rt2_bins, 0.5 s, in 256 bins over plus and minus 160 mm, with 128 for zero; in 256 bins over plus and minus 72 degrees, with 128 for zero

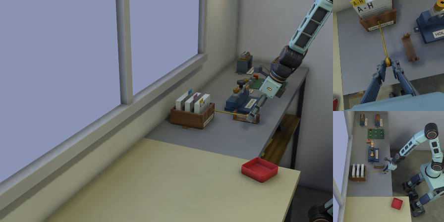R 457 -164 869, 42 -11 -90, -27 -96 0, 20. Base. Camera 513 1439 1551, 16 -91 -39, -98 -17 0

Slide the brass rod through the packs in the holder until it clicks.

0 134 125 113 127 128 129 235 128 128 128
